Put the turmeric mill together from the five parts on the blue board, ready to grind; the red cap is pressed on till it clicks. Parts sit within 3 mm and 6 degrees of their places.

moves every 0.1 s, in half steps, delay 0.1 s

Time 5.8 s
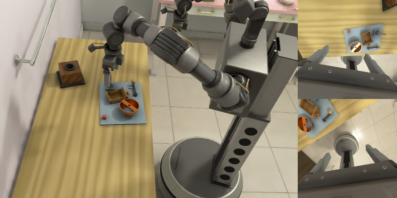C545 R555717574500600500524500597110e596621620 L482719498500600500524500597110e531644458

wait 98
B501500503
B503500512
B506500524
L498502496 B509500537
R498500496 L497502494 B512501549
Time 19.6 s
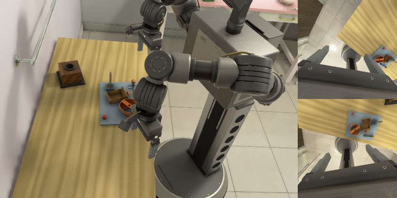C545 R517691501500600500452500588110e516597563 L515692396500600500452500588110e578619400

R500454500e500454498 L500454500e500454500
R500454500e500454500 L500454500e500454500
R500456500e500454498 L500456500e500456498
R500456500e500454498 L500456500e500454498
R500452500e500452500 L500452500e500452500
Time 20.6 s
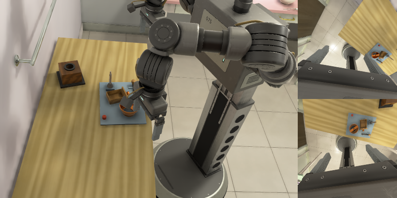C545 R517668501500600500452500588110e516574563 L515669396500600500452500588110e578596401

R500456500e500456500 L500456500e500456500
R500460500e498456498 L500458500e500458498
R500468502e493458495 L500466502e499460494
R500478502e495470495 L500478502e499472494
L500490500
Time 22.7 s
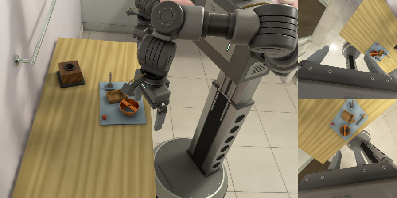C545 R512695517501600500550499586039e493582558 L515659396500600500452500588110e578584400

R487592542500574502500e435600508
R487592542500576502500e439612516
R487590542500574502500e444616523 L502498500
R489592540500574500500e450624535
R487594540500574500500e461628541
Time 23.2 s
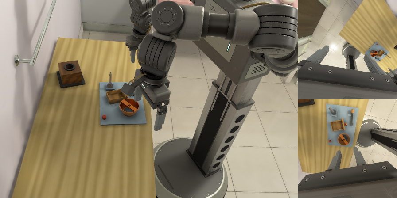C545 R509718527500600500592500540039e477608561 L515659396500600500452500588110e578584400

R487596540500576500500e472622546
R487594538500576502500e480622553
R488590536500574502500e491614556
R490592535500574500500
R490596534500574500500e507602558
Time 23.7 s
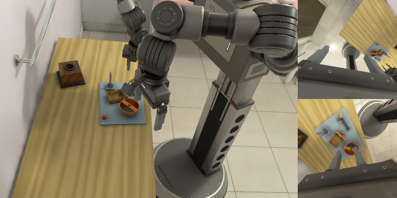C545 R506741536501600501597500477039e470638573 L515659396500600500452500588110e578584400

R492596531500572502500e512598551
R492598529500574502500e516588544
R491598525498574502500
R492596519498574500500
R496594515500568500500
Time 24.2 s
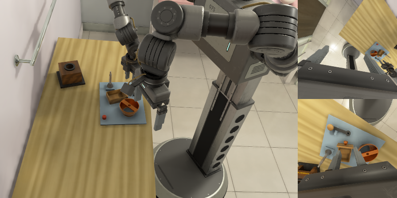C545 R504765544500600500565500424039e473660585 L515659396500600500452500588110e578584400

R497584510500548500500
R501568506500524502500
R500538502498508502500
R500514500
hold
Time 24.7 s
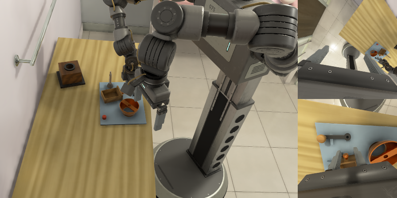C545 R503782545500600500540500408039e477674588 L515659396500600500452500588110e578584400

hold
hold
R473494497500500500540
R449490496500500500540e492474501
R439490498500500500540
R454500500500500500540
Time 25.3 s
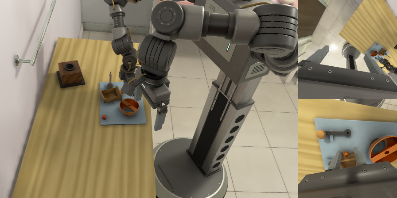C545 R499781545500600500540500408039e477672589 L515659396500600500452500588110e578584400

R476526499500500500540
R494546499500500500532
R502550500
R500534500
R500518500
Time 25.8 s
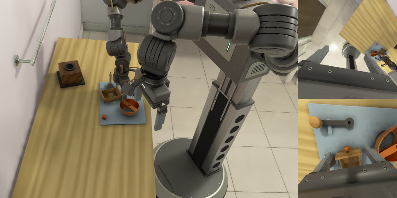C545 R493787545500600500540500408100e477674588 L515659396500600500452500588110e578584399

hold
R502500500
R502498500500500500460
R500498500500500500460
R500500500500500500460
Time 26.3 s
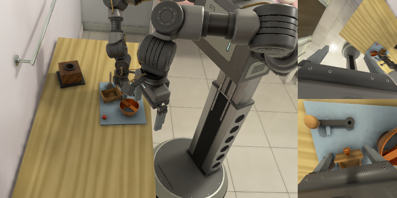C545 R493789545500600500540500408095e478676587 L515659396500600500452500588110e578584399

R500500500500500500460
R500496500500500500490
R500472500500500500490
R500442500500500500490
R500410500
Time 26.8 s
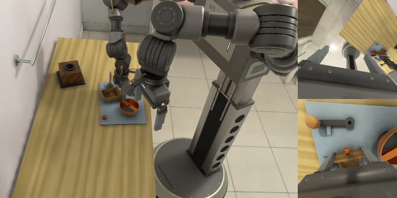C545 R493788545500600500540500408080e478675588 L515659396500600500452500588110e578584399

R498392502e482426520
R495382507e485418524
R490386517e492420531
R480394535500502500500e503422554
R470412552
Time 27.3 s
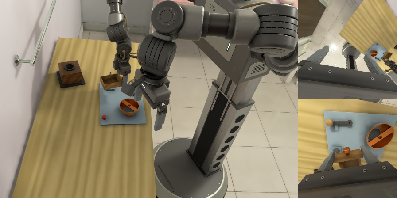C545 R492762546500600500540500408080e475658594 L515659396500600500452500588110e578584400

R457444574
R448478585502502500500
R445516592
R443540588500502500500
R444560582500502500500
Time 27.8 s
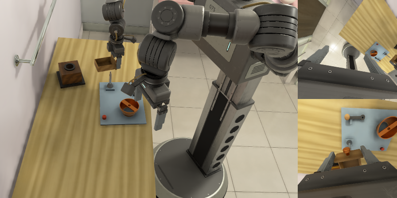C545 R481751564500600500539500408080e481648614 L515659396500600500452500588110e578584400

R443572576e520524528
R446580567500502502500
R447586559500502502500e506546497
R450592549
R452594538
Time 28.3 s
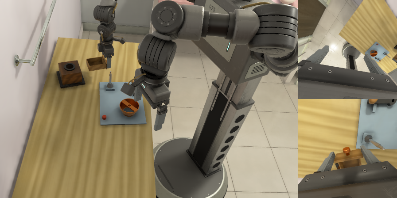C545 R468769582501600500537500407080e486655620 L515659396500600500452500588110e578584400

R458582519
R469564506
R483536496
hold
R500500498
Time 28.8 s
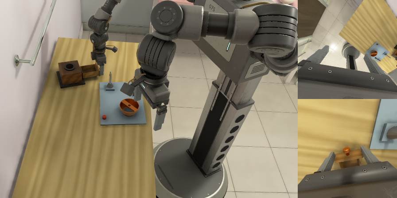C545 R459787587501600500537500407080e484667613 L515659396500600500452500588110e578584400

hold
hold
R500500500500502500500
R498502498
R494504497500502498500
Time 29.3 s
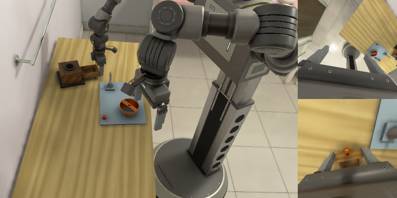C545 R459787587500600500537500407080e484667612 L515659396500600500452500588110e578584400

R491502495
R491500495
R492500497
R490500497
R490500497
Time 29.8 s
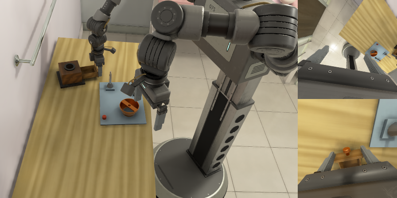C545 R457788586501600500536500407080e483668610 L515659396500600500452500588110e578584400

R491498495
R496498497
hold
hold
R481500492
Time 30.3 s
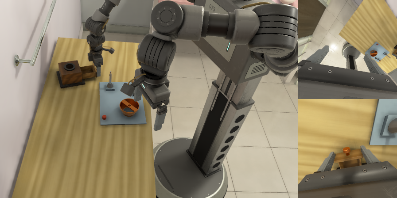C545 R455788585501600500536500407080e483668609 L515659396500600500452500588110e578584400

R460500485
R443500477
R438500476
R438500474
R445500477
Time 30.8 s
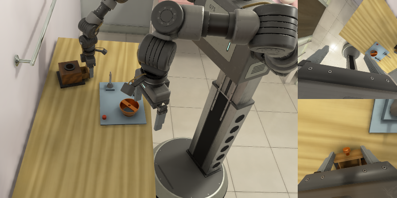C545 R444788581501600500536499407080e480671601 L515659396500600500452500588110e578584400

R458500483
R473500491
R487498496
R496498499
hold
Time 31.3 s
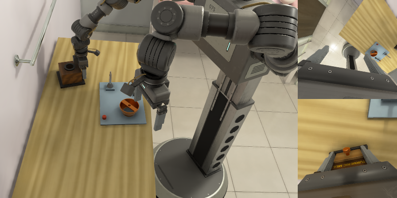C545 R436788578501600500536500407080e478674591 L515659396500600500452500588110e578584400

hold
hold
R500500500500500500518
hold
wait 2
R506488503
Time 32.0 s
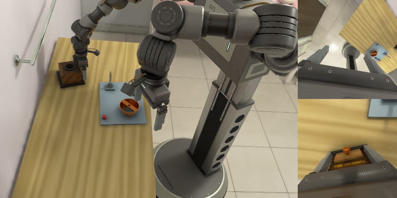C545 R436788578501600500536500407098e478674591 L515659396500600500452500588110e578584400

R515466506
R529440506500496500500
R543420503500488500500
R558414493500478500460e507422570
R568418481500472500460e510428559
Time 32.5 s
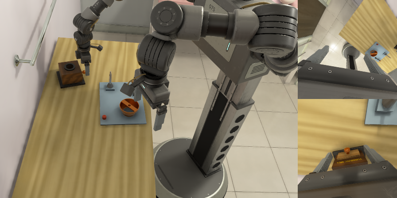C545 R441778579501600500539500408098e478665601 L515659396500600500452500588110e578584400

R574430466500468500460
R577440458500466500460
R580450449500464498462
R584458445500466498500
R583468441500468500500
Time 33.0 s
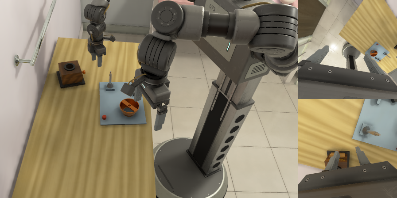C545 R459761571500600500562500422044e480652612 L515659396500600500452500588110e578584400

R579480442500470500500
R564496450500476498500
R542516466500488498500e488512471
R522522483e491508479
Re497506490
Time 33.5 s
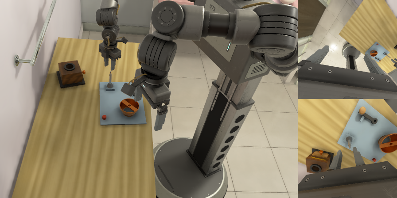C545 R476758558500600500578500437034e478651607 L515659396500600500452500588110e578584400

R500504500
hold
hold
R500524500
R500548498
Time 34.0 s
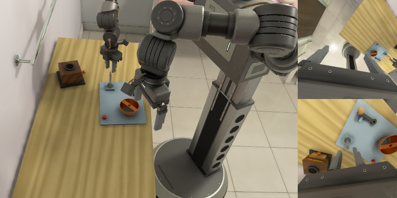C545 R477760558500600500577500437034e478652605 L515659396500600500452500588110e578584400

R502562500
R500560500
R500546500
R500530500
R502514500
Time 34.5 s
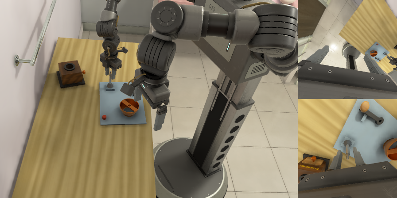C545 R477773558501600500577500437034e478660602 L515659396500600500452500588110e578584400

hold
hold
R500498500500500500466
hold
hold
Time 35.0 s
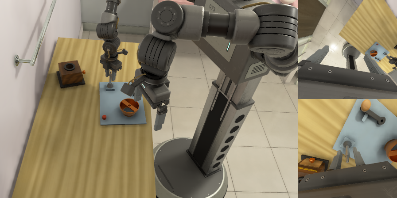C545 R477774557500600500577500437027e478662602 L515659396500600500452500588110e578584400

hold
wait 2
R500496500
R500474500
R496448501500498500500
R474432505500490500500e498452518
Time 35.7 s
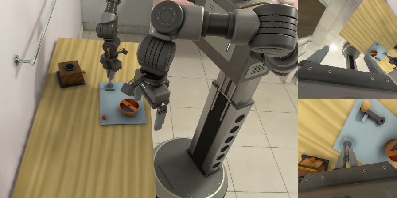C545 R477773558500600500577500437012e478661602 L515659396500600500452500588110e578584400

R453430512500482500500e498444518
R428436517500472500500
R414446521500464500500
R400456525500460500500
R399462527500460502500e500484502
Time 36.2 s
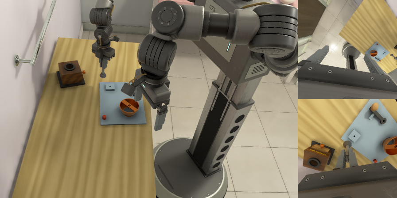C545 R464758560500600500587500451012e477649606 L515659396500600500452500588110e578584400

R400470525500460502500
R398474525500460502500
R396478523500458500500
R396482525500460502500
R400492525500462502500e481510444
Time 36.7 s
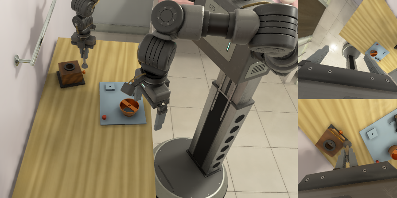C545 R439750567501600499599499484012e476646602 L515659396500600500452500588110e578584400

R412502523500466502500e482526440
R439516516502478500500
R465526508
R486522504500498502500
hold
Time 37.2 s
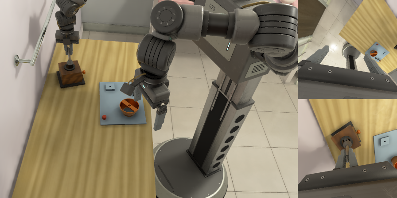C545 R421752571501600500600499506012e472651588 L515659396500600500452500588110e578583399

hold
hold
hold
R500502500
R500504500
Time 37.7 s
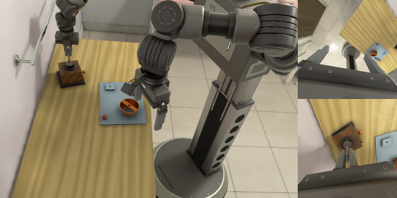C545 R421753572500600499600500507012e472652588 L515659396500600500452500588110e578583399

R502508500
R502510500
R502510500
R500510500
R500510498
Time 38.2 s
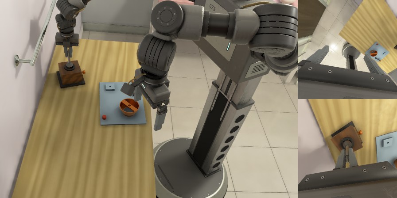C545 R421756572500600499600500506012e472654587 L515659396500600500452500588110e578583399

R502510500
R502510500
R500510502
R500510500
R500510500
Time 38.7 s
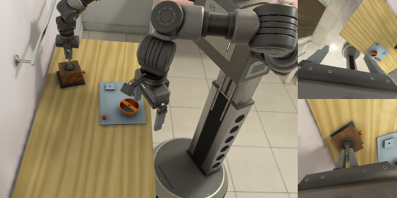C545 R421759572500600499600500506012e473656586 L515659396500600500452500588110e578583399

R500510500
R500510500
R502510500
R502510500
R500510500
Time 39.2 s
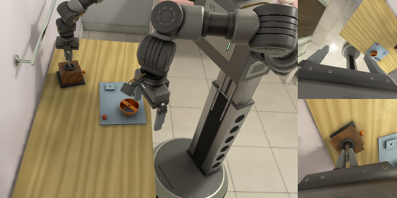C545 R421762572500600500600500506012e473658585 L515659396500600500452500588110e578583399

R500510500
R500508498
hold
hold
hold
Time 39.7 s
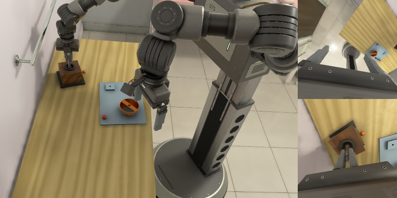C545 R421764571500600500600500506012e473660583 L515659396500600500452500588110e578583399

R500500502500500500518
hold
hold
R502500500
hold
hold
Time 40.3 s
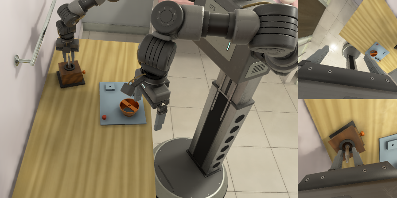C545 R421764572500600500600500507030e473660583 L515659396500600500452500588110e578583399

R500494500
R500470500
R500444500
R504426498502496500500
R511430495504492499500
